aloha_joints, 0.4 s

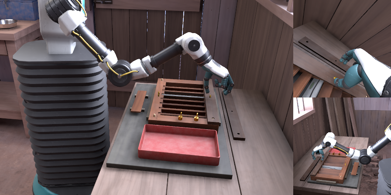R joints 40 10 86 2 -83 10, 626 -323 101, 3 -1 -100, 98 -22 4, 55, tips 15 12 124, 24 81 125, 6 82 126, -10 40 65, -21 39 60. Torso joints 295. Base. Camera 247 -1334 603, 9 88 -46, 100 -9 1
[0.696, 0.175, 1.496, 0.030, -1.447, 0.171, 0.57, 0.015, 0.012, 0.124, 0.024, 0.081, 0.125, 0.006, 0.082, 0.126, -0.010, 0.040, 0.065, -0.021, 0.039, 0.060, 0.295, 0.000, 0.000, 0.000]

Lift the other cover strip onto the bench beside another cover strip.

[0.643, 0.184, 1.586, 0.046, -1.488, 0.187, 0.57, 0.015, 0.011, 0.124, 0.023, 0.081, 0.125, 0.006, 0.082, 0.126, -0.010, 0.040, 0.066, -0.021, 0.039, 0.059, 0.295, 0.000, 0.000, 0.000]
